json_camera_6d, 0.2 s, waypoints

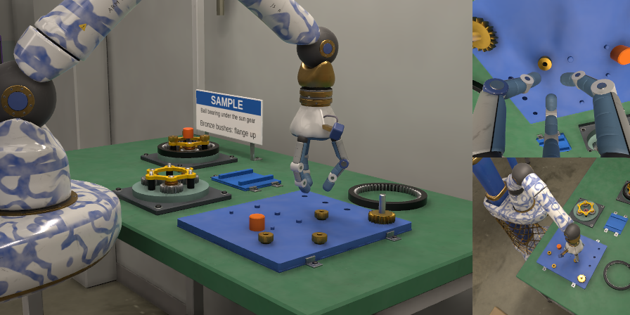R 144 48 1245, 0 97 22, -98 -5 20, 32, tips 0 -25 146, 20 12 146, -20 12 146. Base. Camera 1223, 0 -98 -22
{"arm": {"position": [0.144, 0.048, 1.245], "rotation": [-0.207, 0.218, -0.954, -0.978, -0.049, 0.201], "gripper": 0.032, "thumb": [0.000, -0.025, 0.146], "index": [0.020, 0.012, 0.146], "middle": [-0.020, 0.012, 0.146]}, "base": [0.000, 0.000, 0.000]}

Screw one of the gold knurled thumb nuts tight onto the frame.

{"arm": {"position": [0.159, 0.069, 1.240], "rotation": [-0.249, 0.218, -0.944, -0.968, -0.050, 0.244], "gripper": 0.037, "thumb": [0.000, -0.027, 0.146], "index": [0.023, 0.013, 0.147], "middle": [-0.023, 0.013, 0.147]}, "base": [0.000, 0.000, 0.000]}
